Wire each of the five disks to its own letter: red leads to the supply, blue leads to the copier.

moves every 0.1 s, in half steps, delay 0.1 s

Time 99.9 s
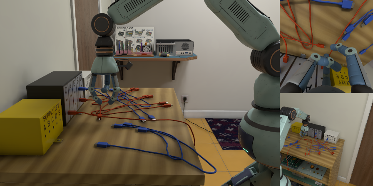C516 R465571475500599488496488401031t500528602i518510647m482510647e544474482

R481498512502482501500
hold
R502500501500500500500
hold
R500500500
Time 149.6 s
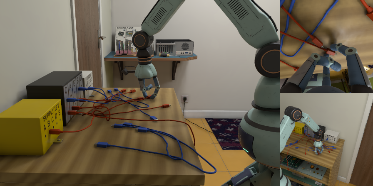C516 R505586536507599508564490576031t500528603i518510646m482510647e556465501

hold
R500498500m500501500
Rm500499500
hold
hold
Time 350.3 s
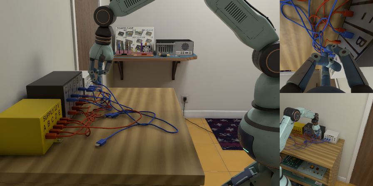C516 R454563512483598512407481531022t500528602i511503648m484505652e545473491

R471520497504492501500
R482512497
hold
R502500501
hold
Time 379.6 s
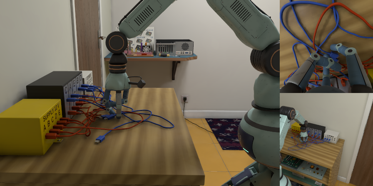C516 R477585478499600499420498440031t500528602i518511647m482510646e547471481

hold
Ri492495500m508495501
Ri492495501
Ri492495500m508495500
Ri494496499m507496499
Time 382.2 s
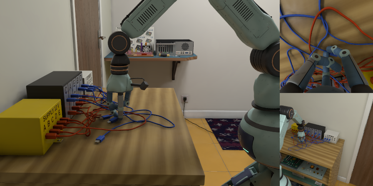C516 R479585471499600499420498440017t500528601i508505646m490505646e548470478

Rt500500501i509505500m492504500
Ri505503501m497502501
Rt500500499i503501501
Rt500499498i500500501m501500501
hold
Rm501500500
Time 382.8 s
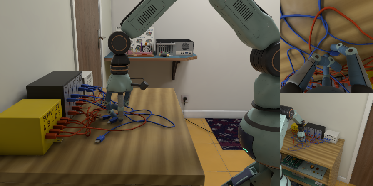C516 R479585471499600499420498440031t500528601i518511647m481510647e548470478

hold
Rt500501501
hold
Rt500501502
R500500500500498500500t500500501
R494500498500488500500
R489500496500478500500
R487500495500472500500
R487502495500470500500
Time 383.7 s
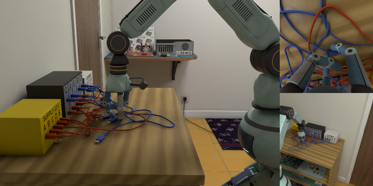C516 R477585471499600499425498434031t500528602i518511647m481510647e547470478

R489504496500476500500
R493508497500484500500
R496506499500492500500
hold
hold
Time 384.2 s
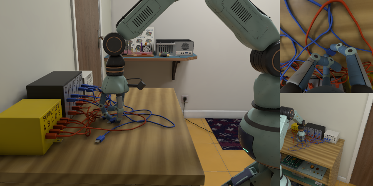C516 R475586470499600499439499421031t500528602i518510647m482510647e545472478

R500500500500508500500m501501500
R500498500500512500500m501502500
R500498500500508500500
Rm499500500
Rm499499500
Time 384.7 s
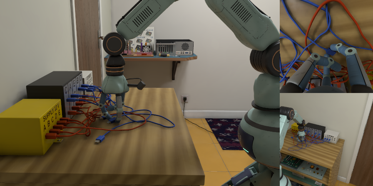C516 R475586470499600499435498424031t500528602i518510647m483512647e545472478

hold
hold
Ri491495500m508495500
Ri490494499m510494499
Ri489494498m510494498
Ri487493496m512494497
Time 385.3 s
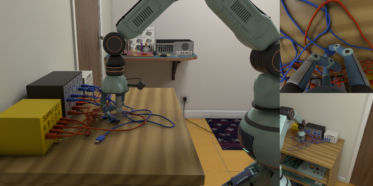C516 R475586470499600499435498424024t500528602i514507648m485507648e545472478

Ri486494495m514495496
Ri486496495m514497496
Ri486498494
Ri486499494
hold
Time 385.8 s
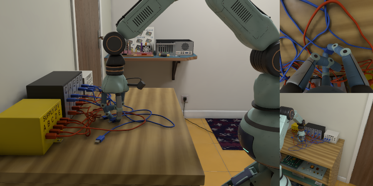C516 R475585470499600499435498424022t500528602i514503649m486505649e545472478

hold
hold
R501486503
R499466504500502500500
R494450510499508502500
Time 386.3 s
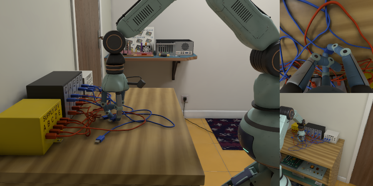C516 R475583470499600499435498424022t500528602i513503648m485505649e546472478

R488444519497518503500
R482450530495538507500
R476456536494558510500
R470458540493566512500
R466460545493568512500
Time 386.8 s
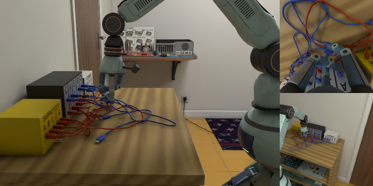C516 R470569477491600496413491451022t500528602i513503648m485505649e551467481

R456464543496562509500
R441468542500556504500
R429484535502546501500
R425504523503532499500
R440518511501516498500
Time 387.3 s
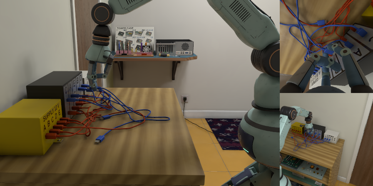C516 R454562488485599501401485501022t500528602i513503648m485505649e547470484

R465524502
R485516501
R496506499502500501500
hold
hold
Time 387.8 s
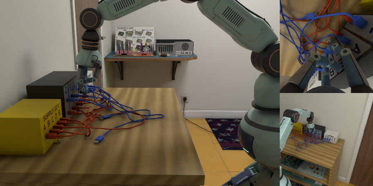C516 R448566488486599502401486505022t500528602i513503648m485505649e539479484

Ri490499496m508499497
Ri485496492m515494492
hold
Rm515495492
Ri486499493m515498493
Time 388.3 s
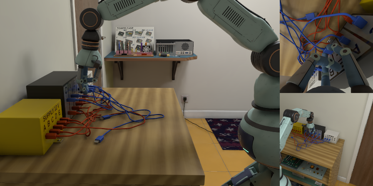C516 R448566488486599502401486505021t500528602i513501647m485503648e539479484

Ri486500494
hold
hold
hold
hold
R489502500506506502500
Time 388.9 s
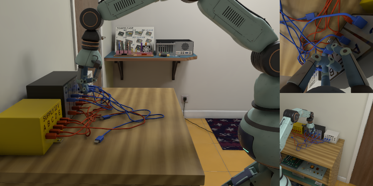C516 R448566488486599502401486505021t500528602i513500647m485503648e539479484

R481504499509512505500
R484504498507510505500
hold
hold
hold
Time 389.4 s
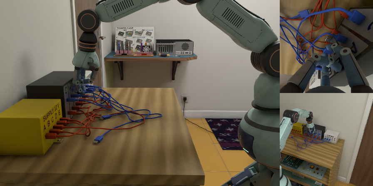C516 R445566488484598508402483510021t500528602i513500647m485503648e538480483

R500500500
R497500501498500499500
R496500500
R496500500
R496500500501500509500
R496500500501500515500t500499496
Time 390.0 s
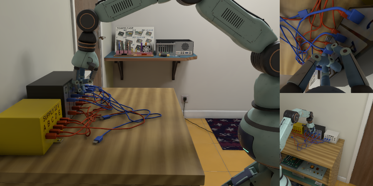C516 R444566488484599507402484511021t500528602i513500647m485503648e537481483

R496498500500500511500t500498497
Rt500499496
Rt500500501
Rt500501502
R500500500499500502500t500501503
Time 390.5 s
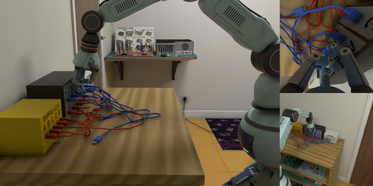C516 R443566489477597507403476511021t500527599i513500647m486502648e540478483

R500502500500500511500
R500502500501500520500
R502502501502498522500
R500502500502498524500
R500502500502500524500
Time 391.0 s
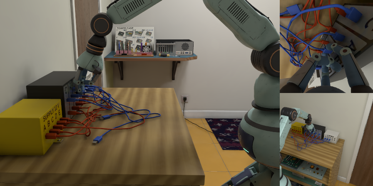C516 R443567489463593508408463510021t500528602i513499646m486502648e544473483

R500502500500500522500
R498500499499500513500
R496498500
R496496500
R496496500
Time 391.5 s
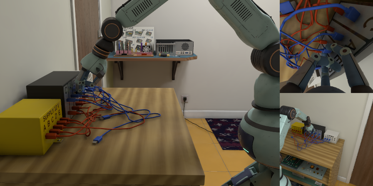C516 R443567489452588508413452510021t500528601i513499646m485501647e548469483

R496502500
R496508500
R496500500
R496492500
R496498500
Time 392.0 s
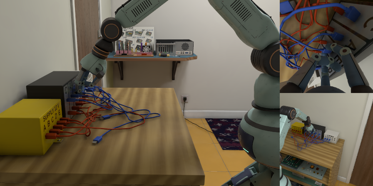C516 R443567489452588508413452510021t500528602i513498646m485501647e548470483

R496508500
R496502500
R496492500
R496498499
R496510499
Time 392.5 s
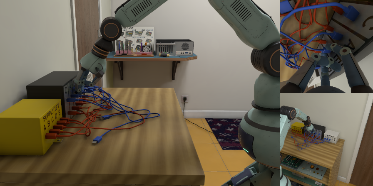C516 R442566489452588508413452510021t500528601i513498646m485501647e548470483

R496506500
R496496500
hold
hold
hold
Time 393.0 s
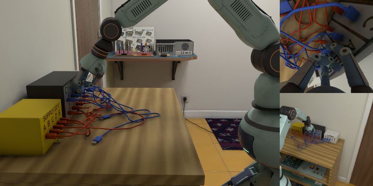C516 R442567489452588508413452510021t500528602i513498646m485501647e547470483

R497496501501500503500
R497492503500500504500
R497500501500500504500
R497510501500500504500
R496504500500500504500
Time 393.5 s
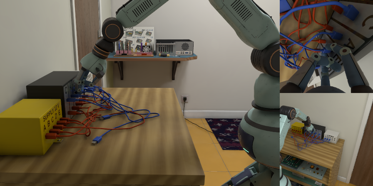C516 R442567489450586508414449510021t500528601i513498646m485501647e548469483

R497492501500500504500
R498498499500500504500
R498508499500500504500
R496502500500500504500
R497494501500500504500
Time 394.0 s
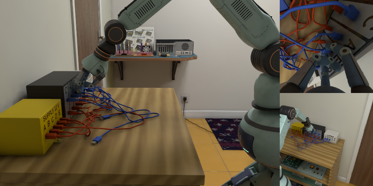C516 R442567489446584508417446509021t500528602i513498646m485501647e549469483

R497500501500500504500
R496506500500500504500
R496500500500500504500
R497494501500500504500
R496500500
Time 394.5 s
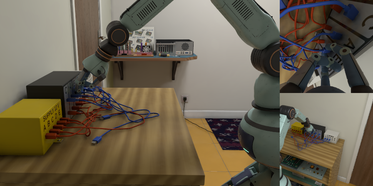C516 R442567489443582508419442509021t500528601i513497646m485501647e550468483

R496506500499500502500
R496502500
R496498500
hold
R496498500
hold
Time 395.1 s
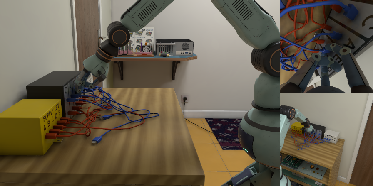C516 R442567489442581508420441509021t500528601i513497645m485501647e550468483

hold
R496496500
R496494500
R496500500
R496506500
